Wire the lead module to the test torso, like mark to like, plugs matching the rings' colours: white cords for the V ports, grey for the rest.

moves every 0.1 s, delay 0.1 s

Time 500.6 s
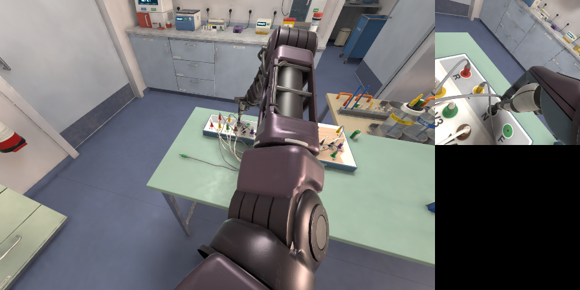C548 R526623408486599499490500600000t513535606i514547607m506537563r492534556l482533550e534534337 E444548

R501516499t503530486i506470484
R502517499i506471485m500500497r500500497
R502515499t502527488i505474487m500500497l500500498
Rt503528488i506473486r500500498
Rt503529487i506471485m500500497r500500498l501500498
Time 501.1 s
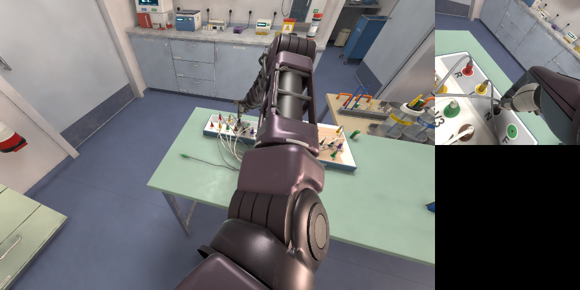C548 R526626408486599499490499599000t513535606i514546606m506537558r492534553l482533547e536537339 E444548

Rt503530486i506470484r500500498l501501498
Rt503531485i506469483m500500497r500500498
Rr500500498l500500498
R502506499m500500498r500500498l500500498
R502501499i506469483m500500498
Rt502522490i504477489m500500501r499500500l500500501
Rt500504497i501494497m500500505r500499502l500499504
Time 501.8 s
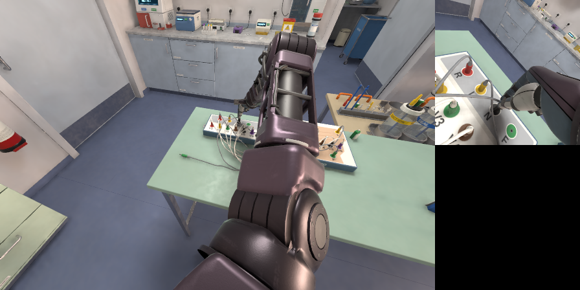C548 R526625408486599499490500599000t513536606i514546606m506537554r492534549l482534544e535536338 E444548

Rt500491499i499506499m500498507r500500505
Rt500489499i499508499m500499506
Rt499488499i498508499m499500504
R500500499t500493499i499507499r500500502l500500501
Rt500498500i500502500l500500501
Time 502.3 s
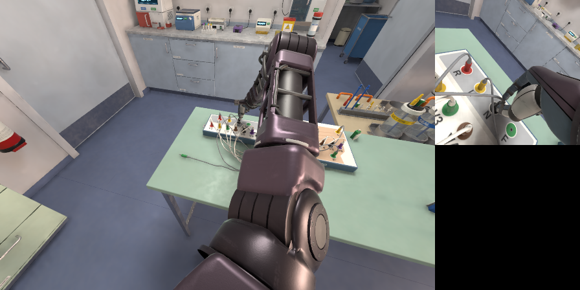C548 R526626407486599498490500600006t513526604i513553605m506536561r492534554l482533547e535536337 E444548

R500497498t500501500i500500501m500500501r500500502l500500501
R503491498l500500502
R505484499i500498500
R503478499
R500476498
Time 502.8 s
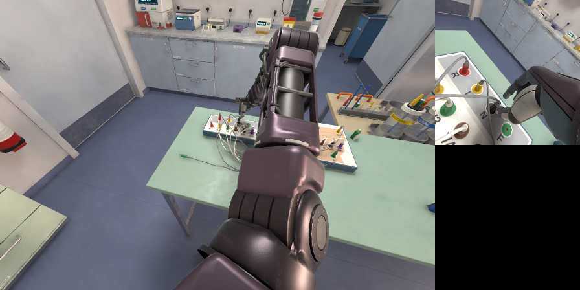C548 R528622407486599498490500600008t513525604i513555606m505536562r492534556l482533550e534533336 E444548

R499484498
R500494499
hold
hold
hold
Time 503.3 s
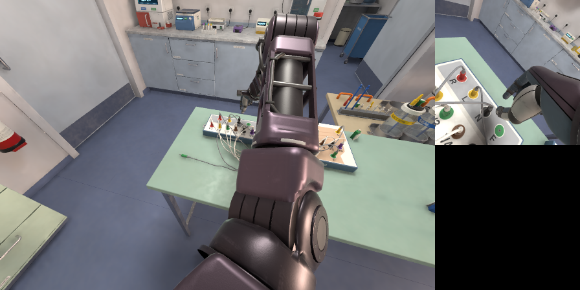C548 R528616407486599498490500600008t513525604i513553605m505536562r492534556l482533550e532528335 E444548

hold
R499499498
R500499497
hold
hold
hold
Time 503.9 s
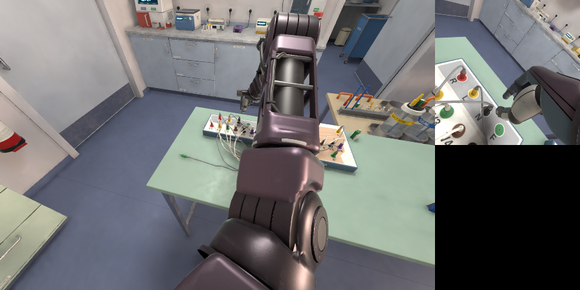C548 R528616407486599498490500600008t513525604i513553605m505536562r492534556l482533550e532528335 E444548

R499499499
hold
Re494503500
Re492506498
Re491507497
Re491507497
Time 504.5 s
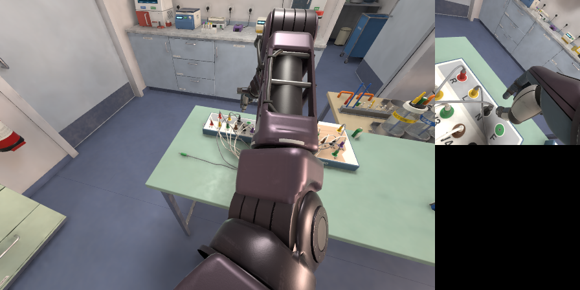C548 R528612407486599498490500600008t513525604i513553605m505536562r492534556l482533550e530525335 E444548

Re493507497
Re495507498
R500500499
hold
hold
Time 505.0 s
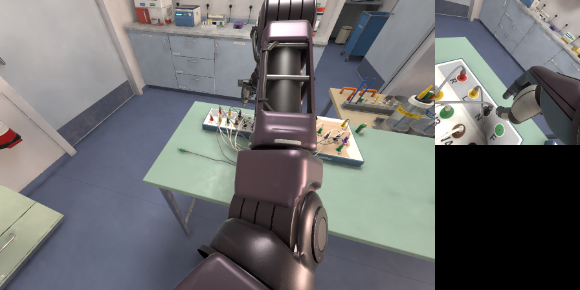C548 R528606407486599498490500600008t513525604i513553605m505536562r492534556l482533550e527522333 E444548

hold
R494495497
R487491496501498499500
R479492494502494498500
R473496493502489498500
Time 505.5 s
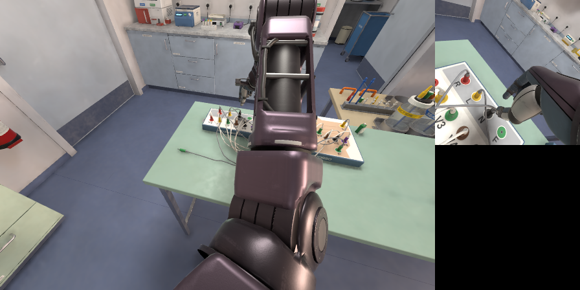C548 R525604406487599499488499599008t513525604i513553605m505536562r492534556l482533550e526520332 E444548

R468498492503483497500
R466499491505478495500
R466500489506473494500
R467500487507469494500
R469499485509467495500
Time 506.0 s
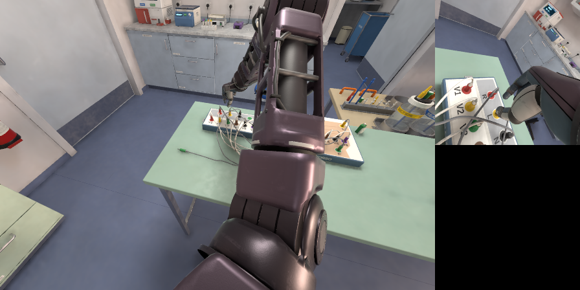C548 R508604402495600504451495587008t513525604i513553605m505536562r492534556l482533550e528518331 E444548

R469499482510467495500
R470500480510467495500
R471500479510467496500
R473500478510467497500
R474501477511467498500
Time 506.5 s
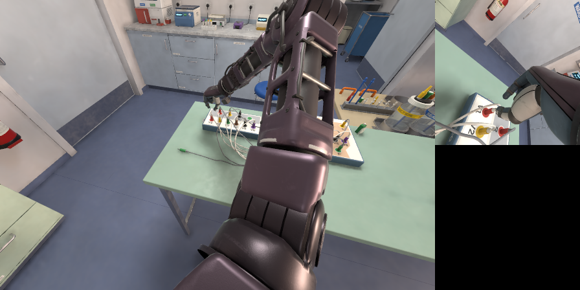C548 R491604393497598521409489540008t513525604i513553605m505536562r492534556l482533550e536520330 E444548

R475501476511467499500e506509502
R476502476511468500500e504510503
R476504475512467500500e504512504
R477507474512467501500e505515506
R480511475512468503500e504518507
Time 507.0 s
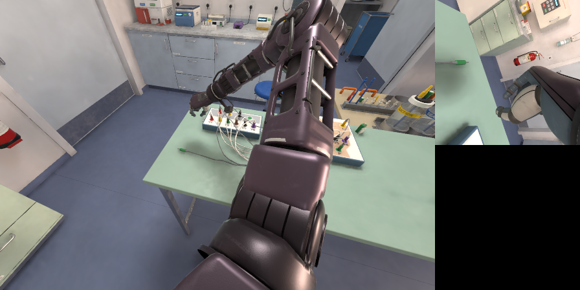C548 R478605381481591536403489477008t513525604i513553605m505536562r492534556l482533550e539524331 E444548

R483515476512468504500e503522508
R485518477512468504500e503527509
R487521477512468505500e501530510
R490524478511468506500
R492524480509471507500
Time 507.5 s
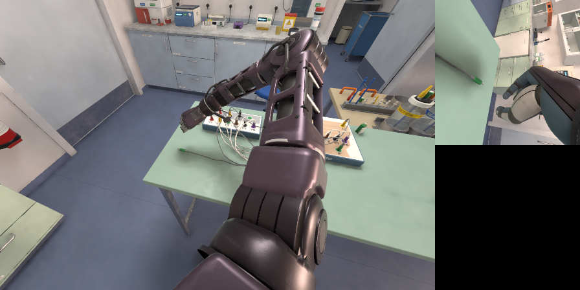C548 R468614368452580535435494424008t513525604i513553605m505536562r492534556l482533550e540536336 E444548

R493523482508475507500
R494520484506481505500
R495517486504487503500
R495513488502492502500
R497507493501497502500
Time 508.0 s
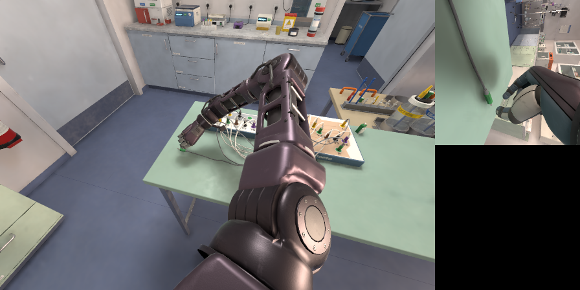C548 R464625359434572522468500405008t513525604i513553605m505536562r492534556l482533550e536548339 E444548

R499502497
R500500499500500500500
hold
R499500499
R497507501500501500500
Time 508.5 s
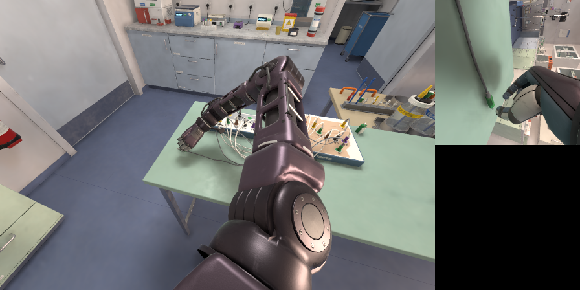C548 R464627358433571522469500405008t513525604i513553605m505536562r492534556l482533550e535549340 E444548

R495513503
R496515502e484504503
R499511500500501500500e483499503
R500506500
hold
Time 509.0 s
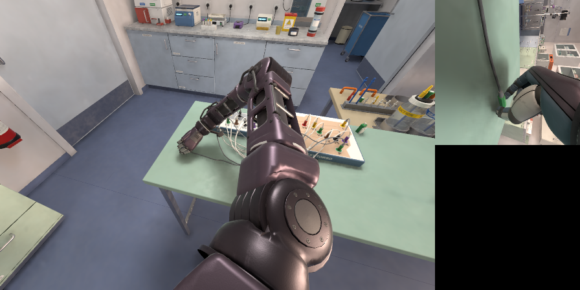C548 R463632360433571522468500405008t512525604i513553605m505536562r492534556l482533550e529550341 E444548

Ri500499500
R500500499t501504499i501495499m500500499r500500499l500500499
Rt501509498i501490497m500500497r500500497l501500498
R500499499t501509498
R500494499i501492497m500500497l501500498
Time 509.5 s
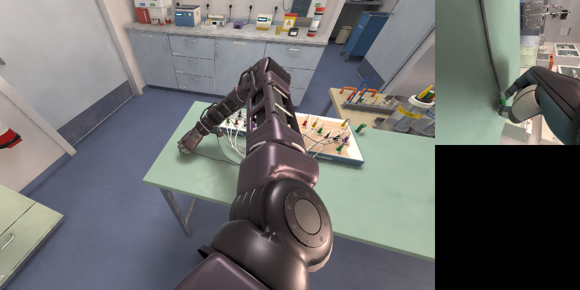C548 R463632360433571523468500405002t513528603i513550604m505536561r492534554l482533549e528550341 E444548

R500488499t501503499i501496499m500500497r500500498l500500498
R500480499t500501500i500499500r500500498l500500498
R500477498m500500497r500500498
R500484498l500501499
Ri500498500m500501499r499501499
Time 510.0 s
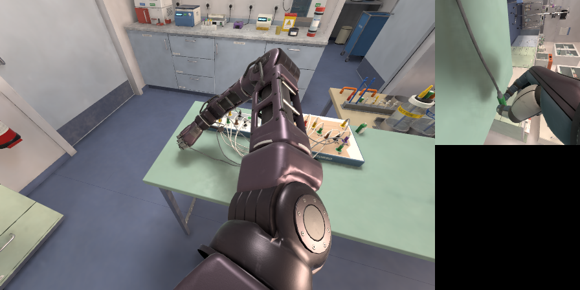C548 R463624360433571523468500405003t513528604i513550605m505536557r492534551l482533546e531545340 E444548

R499499500
Rt500503499m500500501
Ri500497499
R500498499t501505499i501495499
R503492504499502499500t501508498i502492497m500500499r500501499l500501499
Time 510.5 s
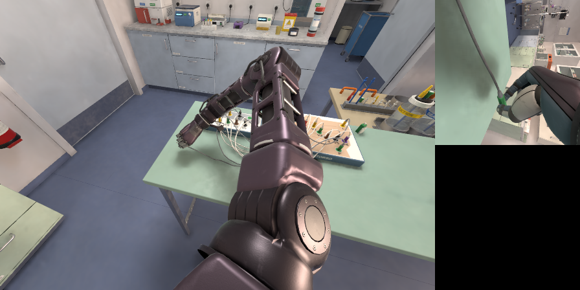C548 R463624360433571523468500405002t513528604i513550605m505537557r491534551l482534546e531545340 E444548

R505484510497505498500i502491497m500500498r500501498l500501498
R507477515494509497500t500508498i501491497
R509473518491514496500m500500498r500501498
R511472520487520495500m500501498r500501498l500500499
R512472521484524494500t501508497
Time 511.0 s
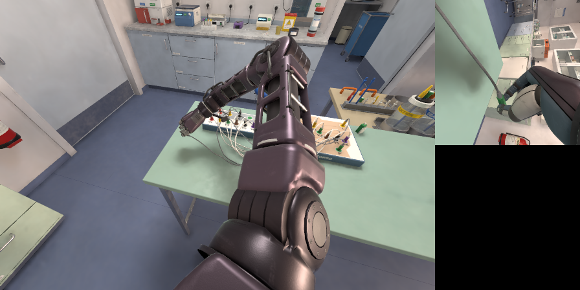C548 R467614367441577525452492413001t513529604i513549605m505537555r491535548l482535544e534540338 E444548

R515474523482527494500
R519477524481528494500e500484495
R523483524480528496500t501510497m500500499e500488496
R525487524480528497500t502512496i502489496e502494498
R527491523479528498500t502514496i502487495
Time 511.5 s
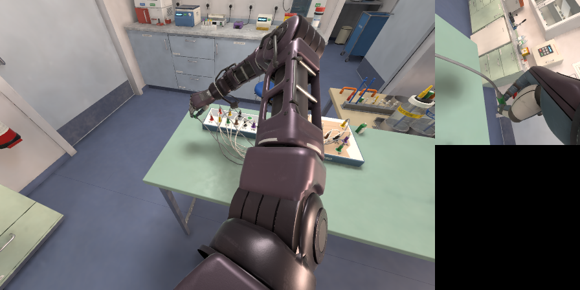C548 R478603380461590520415473454002t513529604i513549605m505538553r491536547l482535543e535531336 E444548

R529495523479529499500t502516494i503485493
R531498522479529500500t502517493i503483492
R532499521480528501500t503519492i504481491
R533499519480528502500
R533499518480528504500
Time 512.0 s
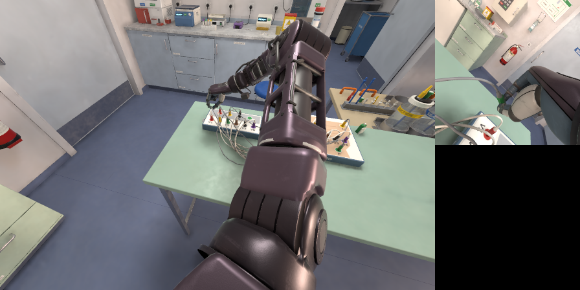C548 R494601392467594502407467515000t513530604i513548604m505538553r491536547l482535543e538532335 E444548

R535500516480529505500
R536500514480529506500
R537500512480529507500
R538500510481528508500e508506498
R538501507482528509500
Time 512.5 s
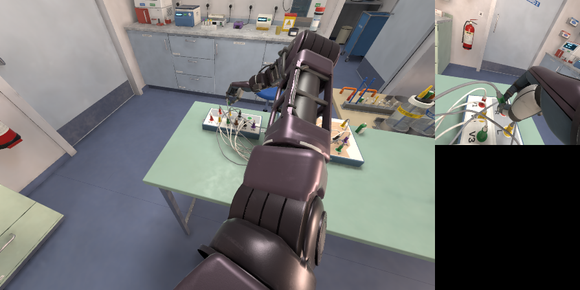C548 R514601400453587488435475571000t513530604i513548604m505538552r491536547l482535543e544536334 E444548

R539502505482528509500
R538503504483526510500
R537505503485524510500
R531511502489519508500
R524517501492515506500
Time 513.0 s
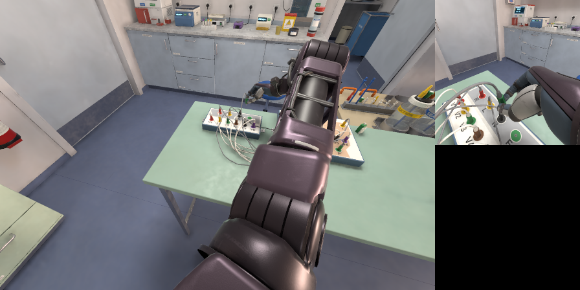C548 R534602404432573490479494598000t513530604i513548604m505538552r491536547l482535543e549538333 E444548

R514521500495510504500t502516494i503484494
R505520499497505502500t501510497i501491497
R500516499499502501500t501507498i501493498
R499512499i501492497
R499506499
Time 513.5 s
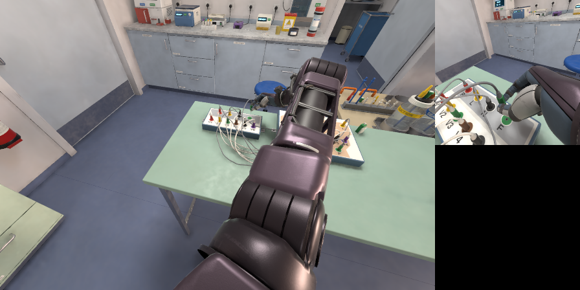C548 R539612404427568494492500600002t513529604i513549605m505538552r491536547l482535543e553546332 E444548

hold
R499500498
hold
hold
R499507499497500502500
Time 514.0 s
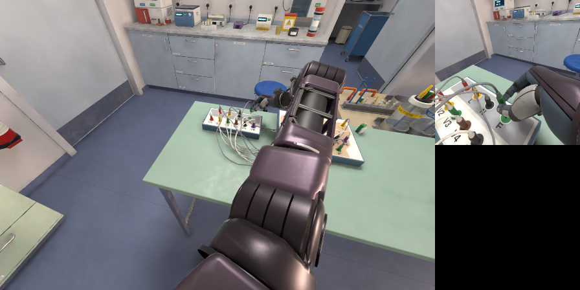C548 R539613404427568494492500600002t513529604i513549605m505538552r491536547l482535543e553548332 E444548

R499514499495500504500
R500515499
R500510499
R499506498500500500500
R498504498
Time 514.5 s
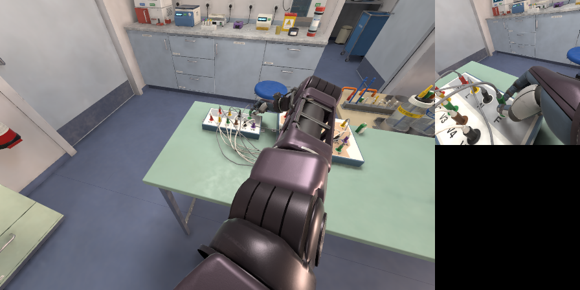C548 R539619404425565491492504600002t513529604i513549605m505538552r491536547l482535543e555556332 E444548

R499503498
R499502499
R499501498
Rt501510496
Rt501512495i502490496
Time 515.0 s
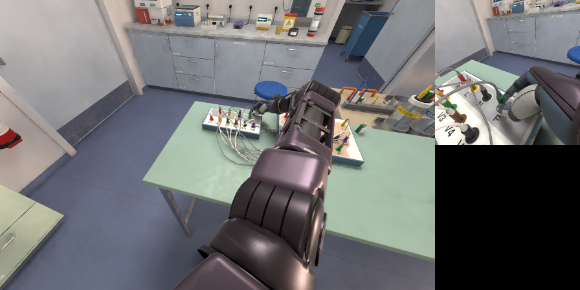C548 R539621405425565491492504600002t513529604i514548605m505538552r491536547l482535543e556559332 E444548

Rt501514494i502488495
Rt501516494i502485494
R499500498t502518493i503482492
R499503498t502519492i504481491
R499505498
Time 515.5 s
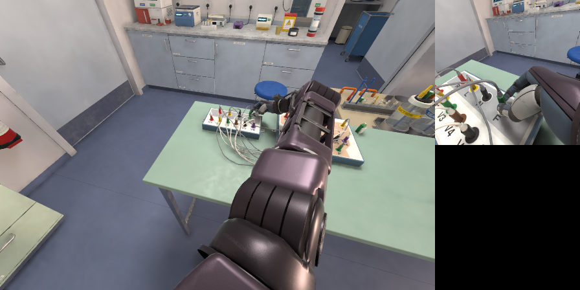C548 R539621405425565491492504600000t514530603i513549605m505538552r491536547l482535543e556559332 E444548

R499506497
R499507497
hold
hold
hold
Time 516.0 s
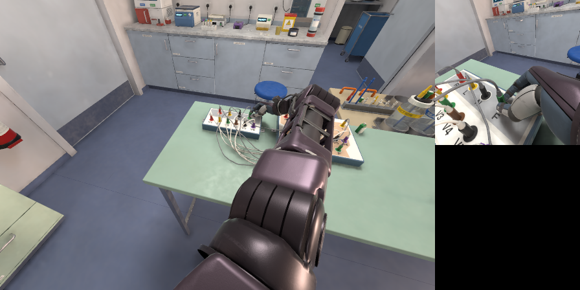C548 R539622405424565491492504600000t515530603i513548604m505538552r491536547l482535543e556561332 E444548

R498502498t500522490i504479490
R498500498t500517493i503483493
Rt500506498i501494498
Rt501499500i499501500
Rt501498500i498502500
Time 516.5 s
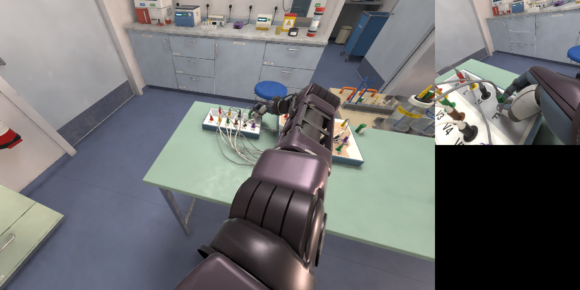C548 R539622405424565491492504600001t514530603i515549605m505538552r491536547l482535543e556561332 E444548

hold
hold
R498498498500500498500
R497492498501500492500
R497486498502500485500
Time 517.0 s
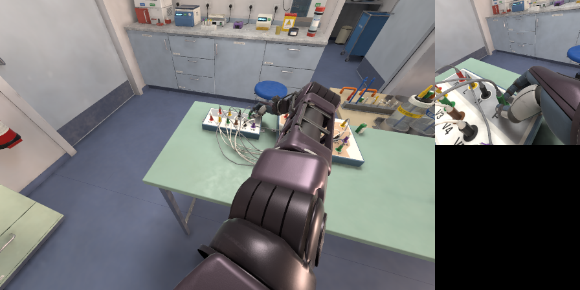C548 R539622404426567491492505600004t515528603i513551605m505538552r491536547l482535543e556560331 E444548

R496484497503500481500t500501500e480456507
R496484497503500481500e479459503
R497485497502500480500
R497485498502500481500t498502501i500497501m500499510r500498508l501498507
R496488498502500481500
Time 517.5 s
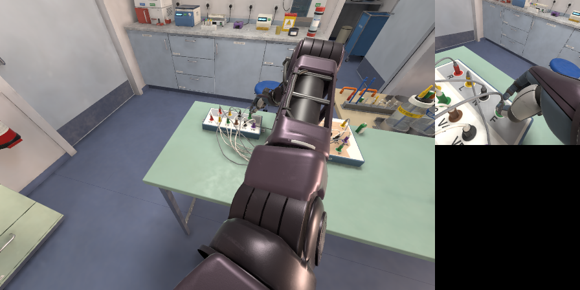C548 R539615404453588495494502600003t515528604i513551605m505538553r491536547l482535543e547537333 E444548

R496491499503500481500t498502501i500496500
R496495499503500481500t499504500i501493499
R497497498502500482500t500505500
R498499498501500489500t500505500i501495500
R499501499t500505500i501495499
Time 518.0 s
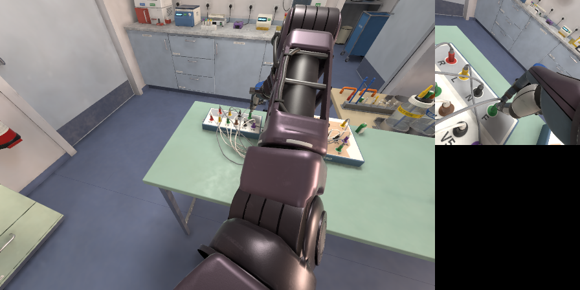C548 R539612404485599499494500600000t513532605i514545606m505537562r492534555l482533550e538525332 E444548

R499504499500500499500t500506500
R499507499t500507499i501494498
R500511499t500509498
R501513499t501518493i502485494m500500498r500500499l500500498
R501516499t503525488i504477489m500500497r500500497
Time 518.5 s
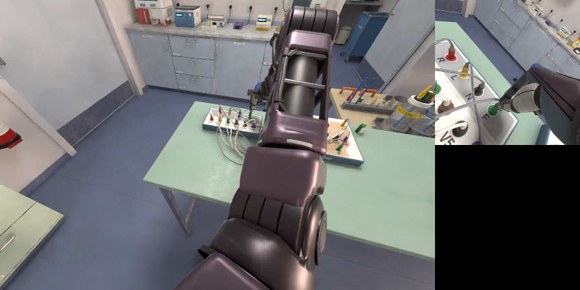C548 R538614405486599500494499600000t513534606i515544606m505537562r492534555l482533550e538526334 E444548

R500518499t502519492i503483493
Rt501514495i501489496m500500497l501500498
Rt501514496i501492497r500501498
Rl500501499
hold
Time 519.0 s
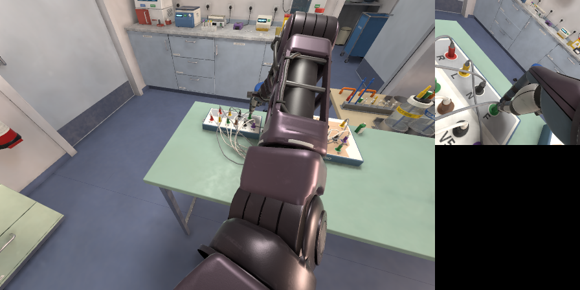C548 R538615405486599500494499600000t512532606i514541605m505537558r492534552l483533547e539528335 E444548

Rt501515496i501491497r500500501
Rm500500501
hold
R501508499
R501503499
R500502499t501510497i501494498l501500501
Rt501501499i500503500m500500502r500500501l500500501
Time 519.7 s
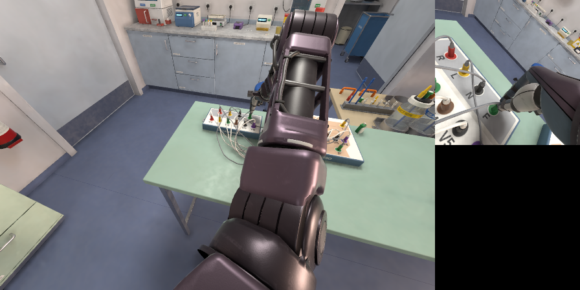C548 R539615405486599500494500600000t512533606i514542605m505537559r492535552l482534547e538527334 E444548

R500503498t501494498i499510500m500500503r500500502l500500501
Rt501492498i499512500m500500503l500500501
R500503498t501491498i498514499r500500502l500500501
Rt501494499i498512499l500500501
Rt500498500i499504500l500500501
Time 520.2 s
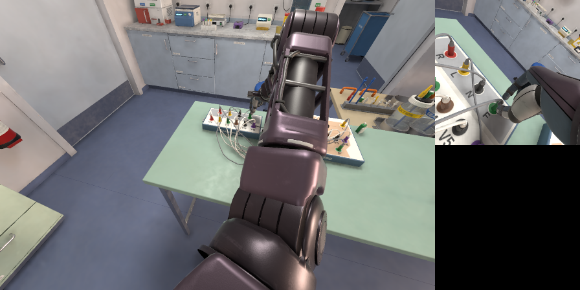C548 R539615404487599499494500600007t512525604i513553605m505537562r492535555l482534549e538527333 E444548

Ri500499501r500499501
Rt500501501
hold
Rl501499501
hold
R502493499
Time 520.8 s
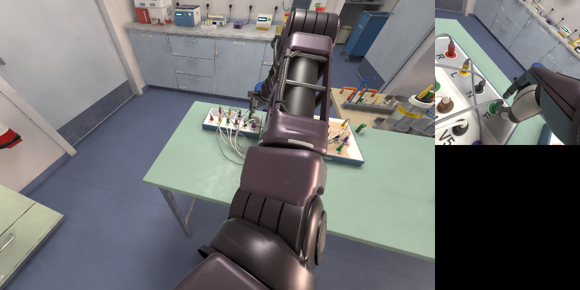C548 R539615404486599499494500600008t513525605i513554605m505537562r492534556l482533550e538527333 E444548

R504485499
R504476497
R503468493500500498500
R508469479501499494500
R515475463501499490500t500497500i500503500
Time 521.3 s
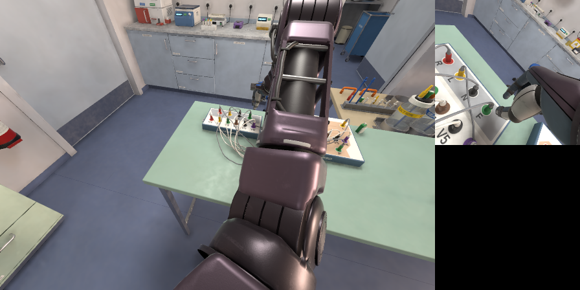C548 R540606403487599499494500600008t513525605i513554605m505537562r492534556l482533550e535520330 E444548

R521482452501500487500t500488500i500512500
R522488448501500486500
R521493449500499487500
R520495452500499487500
R516496459500499487500
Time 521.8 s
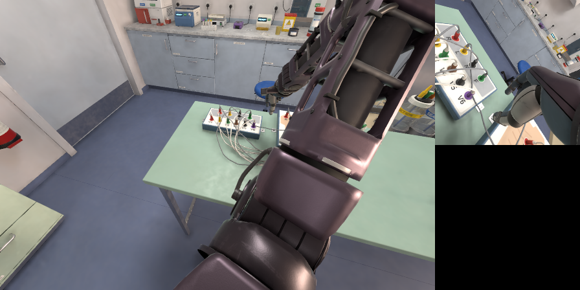C548 R551597380509600502493499600024t513514605i513565605m505537562r492534556l482533550e553505310 E444548

R511497468500499487500
R505499480499500491500
hold
R499500499
hold
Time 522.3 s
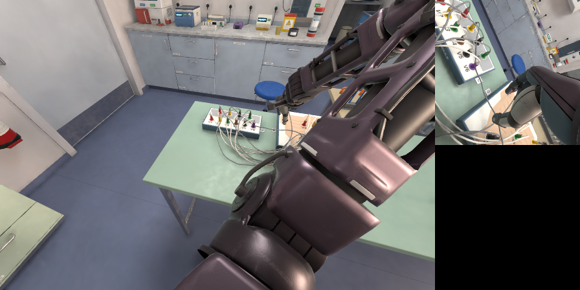C548 R558595366525597502492500600026t513513605i513566605m505537562r492534556l482533550e562504298 E444548

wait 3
R498500500
hold
R499500500
hold
hold
E494500
E473500
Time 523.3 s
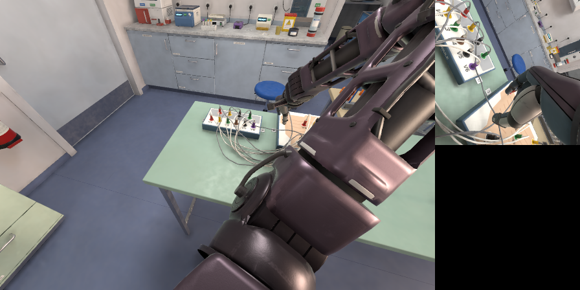C548 R558595366525597502492500600026t513513605i513566605m505537562r492534556l482533550e562503298 E444548

E443500
E416500
E406500
E417500
E446500
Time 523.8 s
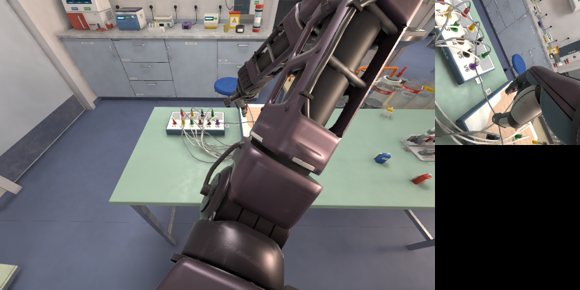C548 R513595378524597510463500593026t513513605i513566605m505537562r492534556l482533550e538503314 E426548

hold
hold
hold
hold
hold
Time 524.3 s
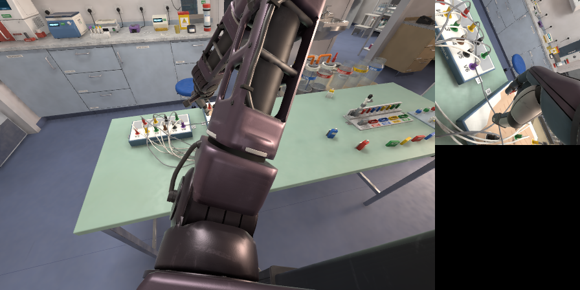C548 R485595378521597514446500584026t513513605i513566605m505537562r492534556l482533550e521503319 E415548

hold
hold
hold
hold
hold
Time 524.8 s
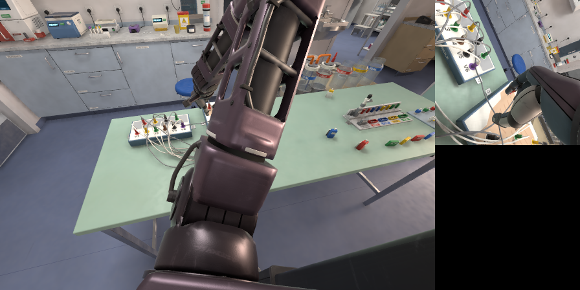C548 R485595378521597514446500584026t513513605i513566605m505537562r492534556l482533550e521503319 E415548

hold
